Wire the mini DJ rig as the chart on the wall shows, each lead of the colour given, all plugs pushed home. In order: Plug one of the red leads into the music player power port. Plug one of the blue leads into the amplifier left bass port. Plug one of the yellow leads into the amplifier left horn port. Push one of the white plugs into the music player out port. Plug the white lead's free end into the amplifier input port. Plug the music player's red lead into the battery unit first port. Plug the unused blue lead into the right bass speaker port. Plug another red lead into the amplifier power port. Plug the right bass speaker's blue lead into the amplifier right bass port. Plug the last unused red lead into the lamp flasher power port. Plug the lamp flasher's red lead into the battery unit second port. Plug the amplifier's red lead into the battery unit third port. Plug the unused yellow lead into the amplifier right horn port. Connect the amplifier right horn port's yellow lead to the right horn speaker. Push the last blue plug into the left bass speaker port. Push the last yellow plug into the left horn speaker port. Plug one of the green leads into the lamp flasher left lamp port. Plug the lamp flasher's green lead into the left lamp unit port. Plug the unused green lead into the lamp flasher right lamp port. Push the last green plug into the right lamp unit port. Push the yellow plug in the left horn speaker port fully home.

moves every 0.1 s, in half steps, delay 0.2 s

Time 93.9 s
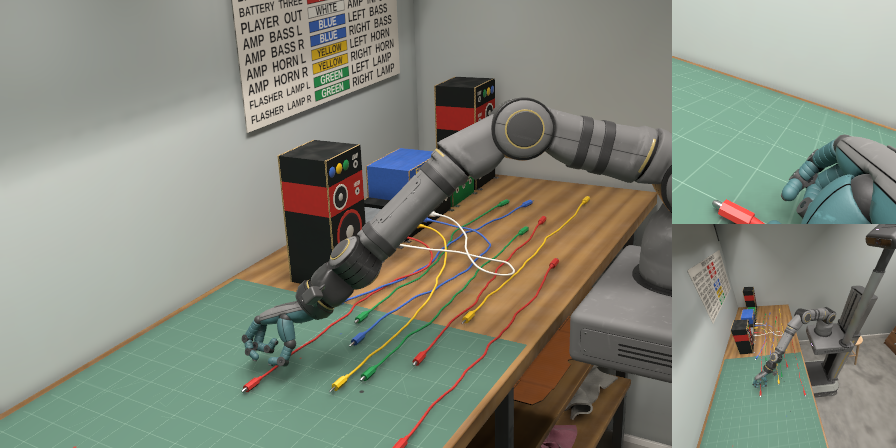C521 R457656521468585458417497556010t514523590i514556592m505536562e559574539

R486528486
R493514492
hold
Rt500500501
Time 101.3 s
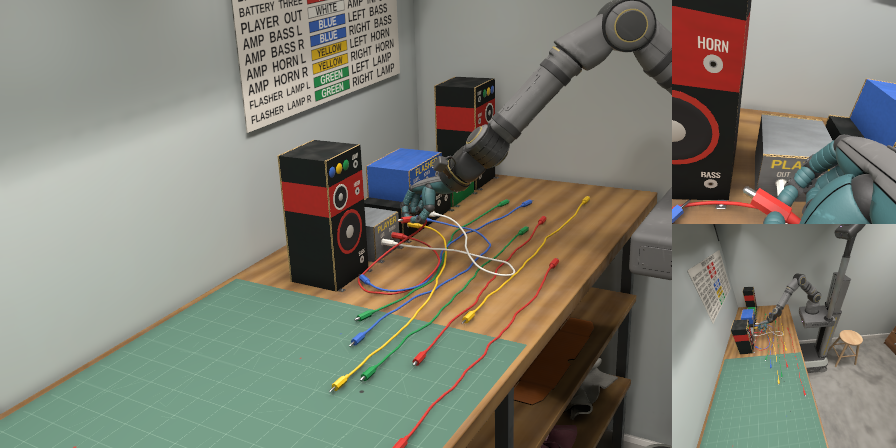C521 R524638619454585475454502589002t516528590i515548592m505538553e620549610

R582502619497550497500
R580506620495548498500t500506498i501493496
R580508620495548498500t500505498
R578510620495548498500t500503499i501496498
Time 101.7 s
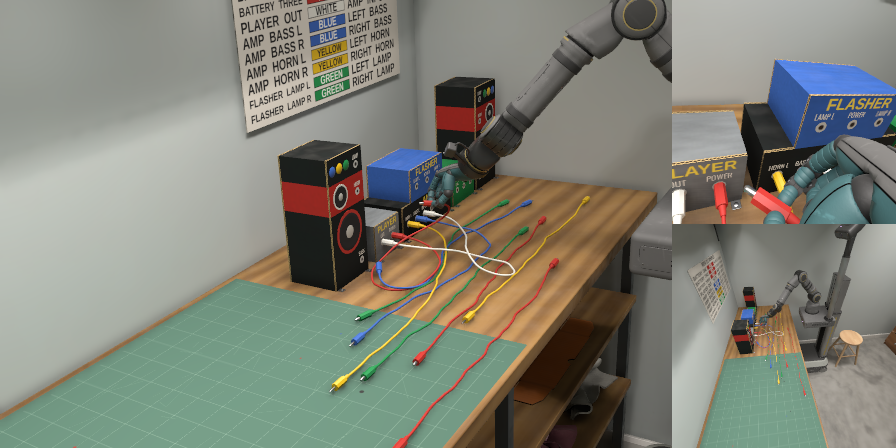C521 R537637638450585485480505598002t516528590i515548592m505538553e625544612

R575514619495548498500m500499501
R574516622495548498500
R571520620496548500500
R570524621496548500500
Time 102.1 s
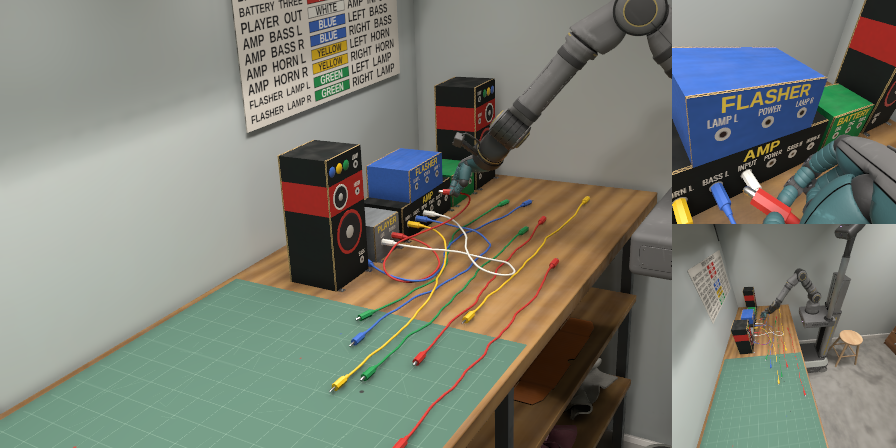C521 R549639657448586496506508599003t516528590i515548592m505538553e628544616

R565530621496548500500
R561536620496548500500
R550540614496544500500
R535544604496540501500
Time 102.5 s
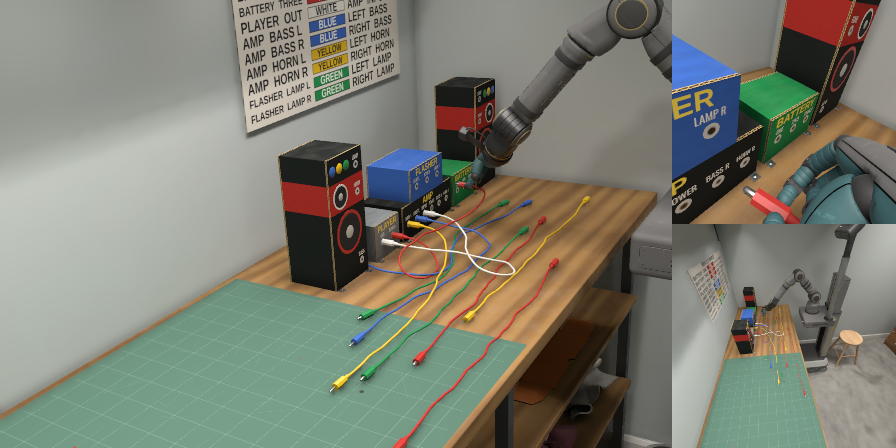C521 R560643677449586507532511594002t516528590i516548592m505537554e627546622

R518546587496532501500m500500501
R505544569498524501500i501495497
R494536547t500505498
R489526532500508500500t500506498i501494497m500500499
